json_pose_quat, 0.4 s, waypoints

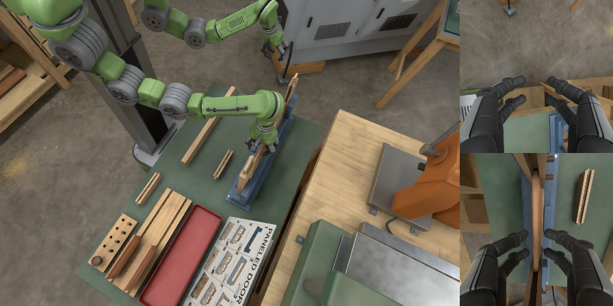R 639 -85 167, 8 -2 -100, -100 -3 -8, 25, tips 18 -20 146, 18 21 146, -18 20 146, -18 -20 146. L 496 391 169, 25 24 -94, 97 -7 25, 34, tips 19 25 146, 18 -25 146, -18 -26 147, -18 25 147. Base. Camera 712 -497 972, -19 38 -91, 88 47 1
{"right": {"position": [0.639, -0.085, 0.167], "rotation": [0.019, -0.715, 0.698, -0.037], "gripper": 0.025, "thumb": [0.018, -0.020, 0.146], "index": [0.018, 0.021, 0.146], "middle": [-0.018, 0.020, 0.146], "ring": [-0.018, -0.020, 0.146]}, "left": {"position": [0.496, 0.391, 0.169], "rotation": [0.001, 0.708, 0.683, 0.179], "gripper": 0.034, "thumb": [0.019, 0.025, 0.146], "index": [0.018, -0.025, 0.146], "middle": [-0.018, -0.026, 0.147], "ring": [-0.018, 0.025, 0.147]}, "base": [0.000, 0.000, 0.000]}

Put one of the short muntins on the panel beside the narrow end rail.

{"right": {"position": [0.593, -0.085, 0.213], "rotation": [0.018, -0.712, 0.701, -0.034], "gripper": 0.029, "thumb": [0.018, -0.021, 0.146], "index": [0.018, 0.024, 0.147], "middle": [-0.018, 0.022, 0.146], "ring": [-0.018, -0.022, 0.146]}, "left": {"middle": [-0.018, -0.025, 0.146]}}
